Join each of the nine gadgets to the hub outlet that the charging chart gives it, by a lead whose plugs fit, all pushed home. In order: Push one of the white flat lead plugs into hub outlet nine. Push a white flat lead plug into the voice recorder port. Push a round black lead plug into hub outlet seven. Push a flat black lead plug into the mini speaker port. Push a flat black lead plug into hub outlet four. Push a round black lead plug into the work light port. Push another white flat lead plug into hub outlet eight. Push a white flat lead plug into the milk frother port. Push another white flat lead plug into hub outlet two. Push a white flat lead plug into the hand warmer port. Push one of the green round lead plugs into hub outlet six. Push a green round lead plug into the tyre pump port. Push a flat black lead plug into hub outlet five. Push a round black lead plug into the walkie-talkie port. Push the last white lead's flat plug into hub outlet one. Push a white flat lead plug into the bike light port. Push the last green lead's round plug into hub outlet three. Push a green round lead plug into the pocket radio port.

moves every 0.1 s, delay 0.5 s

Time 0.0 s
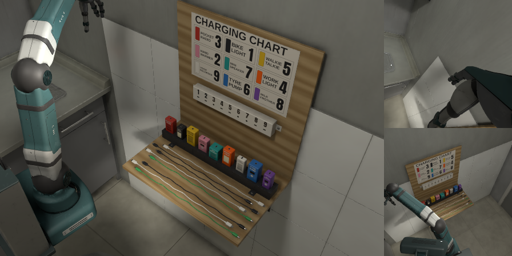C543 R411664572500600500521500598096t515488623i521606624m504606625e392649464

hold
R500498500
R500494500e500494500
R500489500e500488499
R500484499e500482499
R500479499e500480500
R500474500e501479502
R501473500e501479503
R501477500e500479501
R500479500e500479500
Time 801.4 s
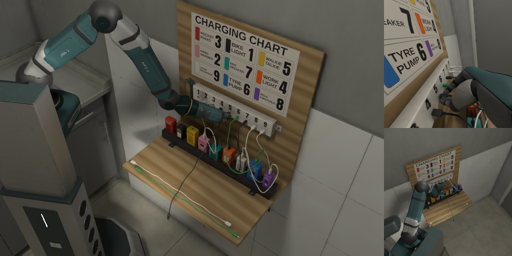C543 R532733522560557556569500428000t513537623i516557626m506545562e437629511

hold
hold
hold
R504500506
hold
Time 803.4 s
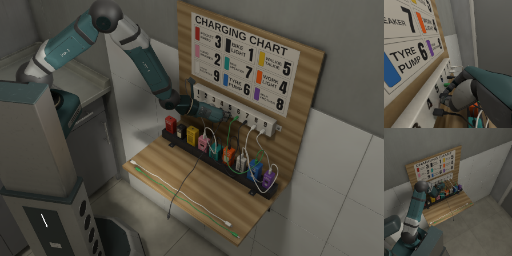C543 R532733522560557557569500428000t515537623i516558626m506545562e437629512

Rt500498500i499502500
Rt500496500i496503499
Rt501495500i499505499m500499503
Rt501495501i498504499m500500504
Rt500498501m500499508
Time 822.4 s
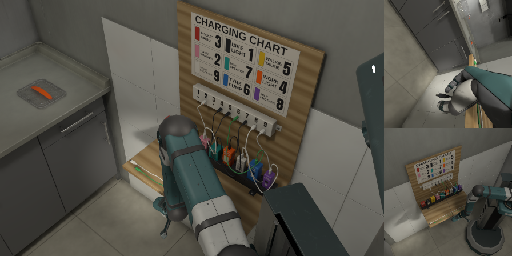C543 R478801459525593525429501570014t515527624i515567625m507543574e490663420

Rt500504500i501495500
Ri500495500
Rt499500500i500499500
Rt500504499i501495498m500500499
Rt501508497i502492496m500500497
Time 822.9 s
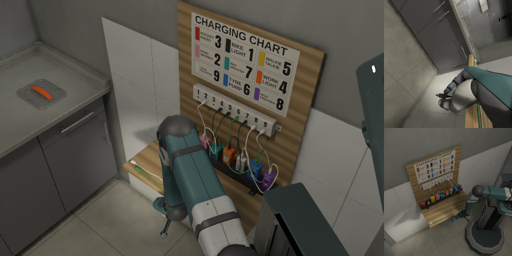C543 R478801459525593525428501570005t515532624i516560625m507543574e490663420

Rt501510497i501490496
Ri501491497m500500497
Rt501509497m500500497
Rm500500497
Rm500500497
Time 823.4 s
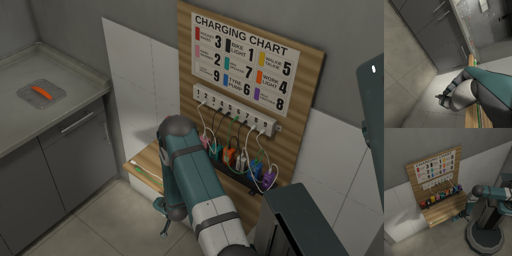C543 R478801459525593525428501570001t515534624i516557626m507543574e490663420

hold
Ri502490497m500500497
hold
Rm500500497
hold
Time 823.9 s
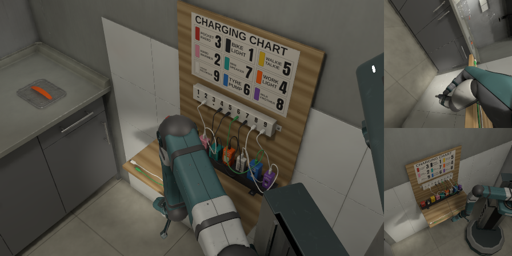C543 R478801459525593525428501570000t516536624i516556625m507543569e490663420

hold
R499495499i501490496m500501499
R498490497500500501500
R497484496
R496479495499500501500
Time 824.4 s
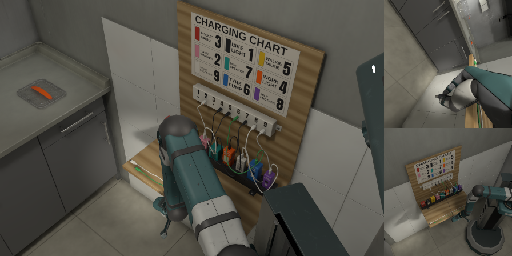C543 R478801459525593525428501570000t516536624i517556626m507544565e490663420

R496473495
R497468496
R498462499
R500457503
R504457514501501500500
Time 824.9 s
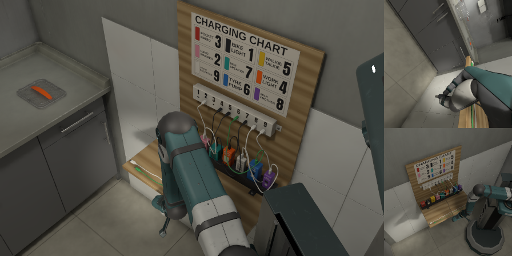C543 R477796458524594525429500570000t516535624i516555625m507544563e490659419

R508459526502502499500
R512463535503502498500
R514466541504502498500
R514470543504503498500
R515473544504503498500
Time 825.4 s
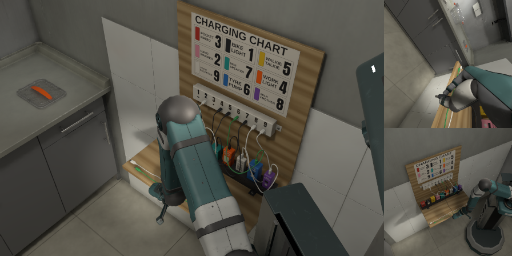C543 R476777457524594525429500570000t516535624i516555625m507544563e492642412

R515477543504503498500
R515480543503502498500
R515482542503502498500
R515484542504503499500
R515486541504503499500
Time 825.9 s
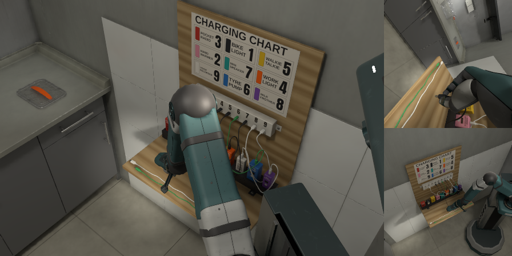C543 R482759477528592529431497573000t516535624i516555625m507544563e500630407

R514486540504502499500
R514487540504502499500
R513487540504502499500
R514488540504502499500
R513490539504501498500
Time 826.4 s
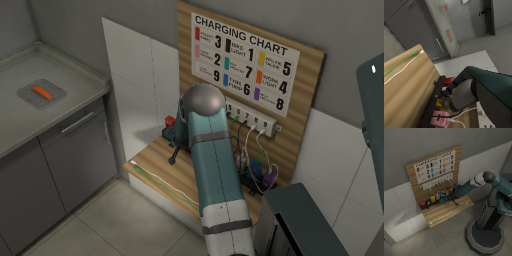C543 R490749500531589533435495576000t516535624i516555625m507544563e505632409

R510500530503501499500
R507511519
R503516509
R500514502
hold
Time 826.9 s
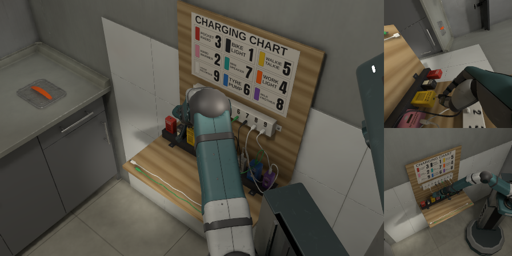C543 R497742522534586537437491578000t516535624i516555625m507544563e509639415

R500502499501500500500
hold
hold
hold
hold
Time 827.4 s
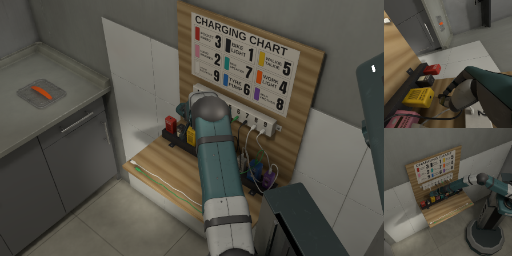C543 R500747529535585538438491578000t516535624i516555625m507544563e510648420

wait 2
R501505500501500499500t500511497i502489496m500501499
R502510500502499499500i502488495
R501510500
R500506501
R500503500t500512496
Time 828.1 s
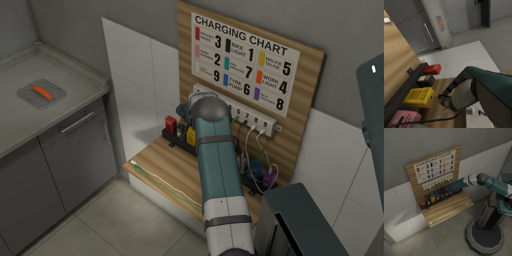C543 R500747529535585539438490578000t516535624i516555625m507544563e510648420

R500503499i502489496
hold
R500502500
hold
hold
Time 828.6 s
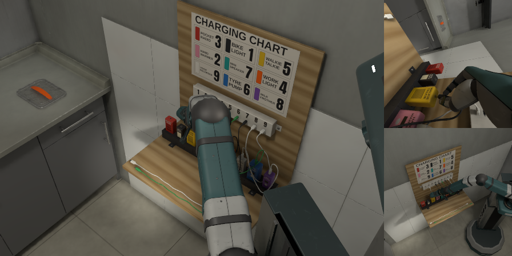C543 R500751529536584541437489577000t515535624i516555625m507546563e510651421

R500503499t502512496i502487495
R499504499
R499504499
R500505499
hold
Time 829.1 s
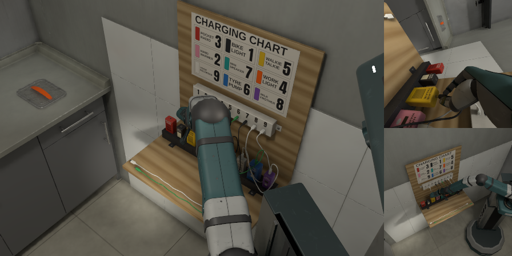C543 R500751529536584541437489577000t514536624i516556625m507546563e510651421

hold
hold
R500505500
hold
R500506499
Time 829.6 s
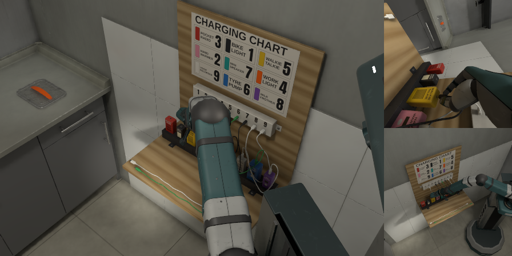C543 R500752529536584541437489577000t514536624i516556625m507546563e510651421

R500506499
R500506499
hold
hold
R501507500t504517494i503482492
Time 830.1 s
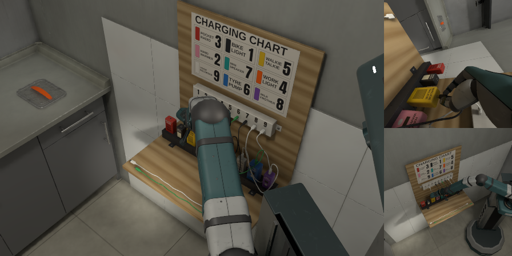C543 R500752529536584541437489577000t514536624i516556625m507546563e510652421

R501508500t505518494i504481492
R500509499
R500509499
R500509499
hold
hold
